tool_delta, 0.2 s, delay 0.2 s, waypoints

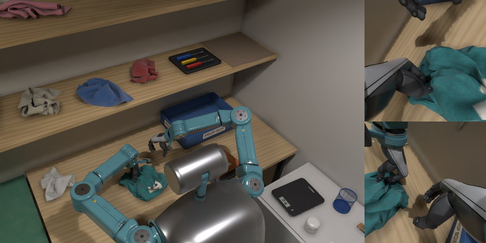R -72 1189 1149, -1 100 -1, -85 0 53, 51, tips 15 14 124, 21 80 125, 4 80 126. L -182 1277 1049, 9 95 -31, 19 -32 -93, 0, tips 16 -37 125, 21 -51 126, 6 -48 125. Base. Camera 1311, 3 65 76, 100 -4 0

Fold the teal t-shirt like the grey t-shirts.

R500500500500500499501t500500500i500500500m500500500 L495504485506499499500t505463481i497526487m499511494 B500500500
